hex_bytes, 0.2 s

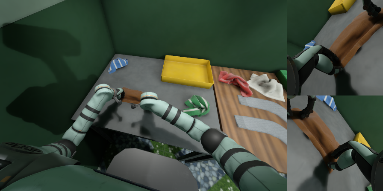R 9 569 344, 0 100 0, 7 0 100, 21, tips 13 22 104, 18 56 105, 3 56 105. L -162 580 393, 0 100 0, -32 0 -95, 21, tips 13 -23 104, 18 -56 105, 4 -56 105. Base. Head 14 49. Camera 1381, -2 81 58, 100 2 0

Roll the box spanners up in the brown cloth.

81281086C800800800BC38008008008008008008008008008047FD845800800800BC6800800800800800800800800800800800800800800
